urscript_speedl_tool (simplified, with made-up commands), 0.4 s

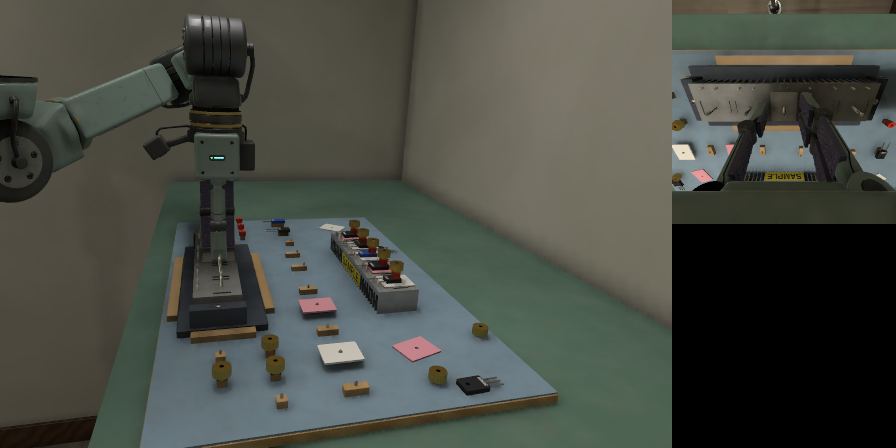R -147 217 597, -1 100 0, -25 0 97, 39. Base. Camera 292, 1 29 96, 100 -5 0

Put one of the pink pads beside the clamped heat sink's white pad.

speedl(in_tool([-0.041, -0.033, -0.077, 0.00, 0.00, 0.00]), a=5)
rq_move(166)
set_base([0.000, 0.000, 0.000])
